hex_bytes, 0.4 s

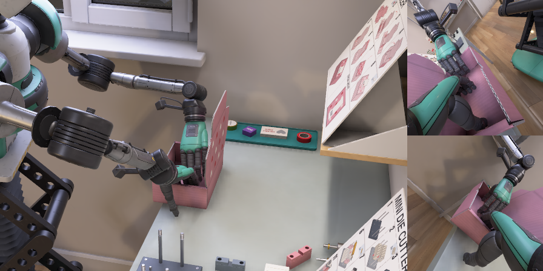R -47 885 1251, 25 97 5, 20 -10 97, 63, tips 15 6 124, 21 85 125, 4 84 125, -12 85 121, -28 87 109. L -13 885 1404, 17 99 0, 17 -2 98, 71, tips 15 -5 125, 21 -93 125, 4 -90 125, -12 -92 122, -28 -94 108. Base. Camera 1704, 1 48 88, 100 -2 0

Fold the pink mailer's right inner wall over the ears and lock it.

81483E7F09107F87F856B80280E7FF8017EE80B8008008008008008008008008007FB83D7EE8008008003577FD86C7F18067C37F88007DC800800800800800800800800800800
